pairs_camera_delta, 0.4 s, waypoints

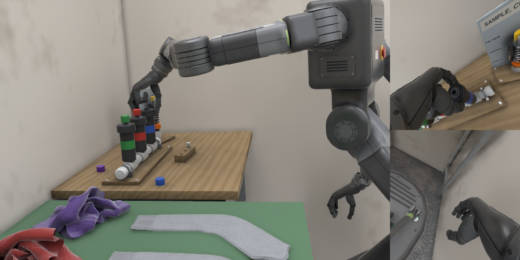R 577 333 1683, 6 98 20, -86 -5 51, 40, tips 15 20 124, 21 74 126, 4 75 125, -12 75 122, -28 77 109. L -162 -66 1460, 6 98 20, 99 -4 -14, 47, tips 16 -15 124, 23 -77 125, 6 -77 125, -10 -40 63, -21 -39 57. Base. Camera 1180, -6 -98 -20

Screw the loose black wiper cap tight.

R: position x=+0 y=+0 z=+0 rotation rx=-0.1 ry=+0.1 rz=-0.2 grip=+1 thumb thumb_x=+0 thumb_y=+0 thumb_z=+0 index index_x=+0 index_y=+0 index_z=+0 middle middle_x=+0 middle_y=-1 middle_z=+0 ring ring_x=+0 ring_y=+0 ring_z=+0 little little_x=+0 little_y=+0 little_z=+0 | L: rotation rx=+3.4 ry=+46.8 rz=+9.4 grip=-15 thumb thumb_x=+0 thumb_y=-21 thumb_z=-5 index index_x=-1 index_y=+11 index_z=-2 middle middle_x=+1 middle_y=+12 middle_z=-3 ring ring_x=+0 ring_y=+0 ring_z=-5 little little_x=+0 little_y=+0 little_z=-3 | base forward=+0 left=+0 turn_left=+0.0
